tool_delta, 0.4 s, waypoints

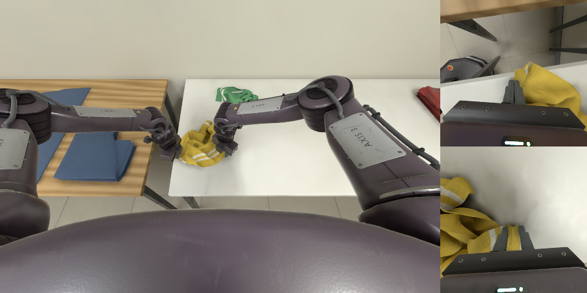R 19 709 369, -2 100 2, 76 3 -64, 24. L -208 708 351, 0 100 7, 23 -7 97, 0. Base. Head 0 60. Camera 1523, 0 87 50, 100 0 0

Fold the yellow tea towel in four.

R500498501500500500494 L500500501500500500505 B500500500 E500501
